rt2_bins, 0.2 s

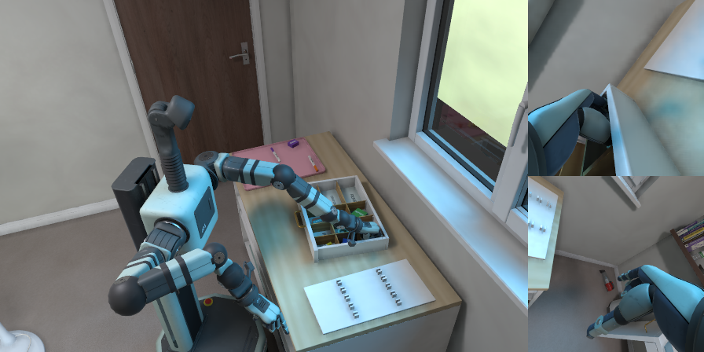R 441 -333 992, 1 0 -100, 97 -25 1, 61, tips 13 -11 103, 12 90 104, 5 37 62, -8 34 55. L 707 252 765, 23 12 -97, -88 -40 -26, 11, tips 13 -23 104, 13 -56 105, 5 -38 53, -8 -36 47. Base. Camera 680 -967 2025, -25 76 -60, 96 25 -9

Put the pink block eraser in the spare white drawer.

0 128 128 128 128 128 128 62 128 128 128 128 128 128 128 128 128 128 128 128 128 128 128 128 128 128 209 128 129 128 128 128 127 128 128 128 128 128 128 128 128 128
